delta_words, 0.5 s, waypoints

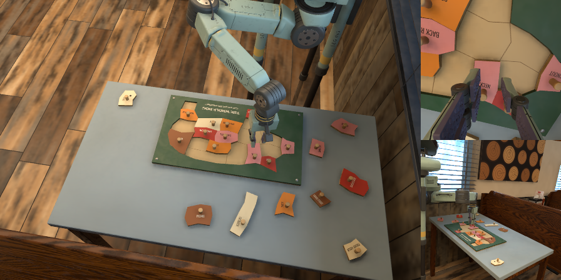R 172 992 598, -1 100 0, 99 1 12, 28. Base. Camera 1069, 0 86 51, 100 0 0

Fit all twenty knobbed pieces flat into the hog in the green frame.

R right 200 down 7 away 1 cw 7 open 1 B500500500
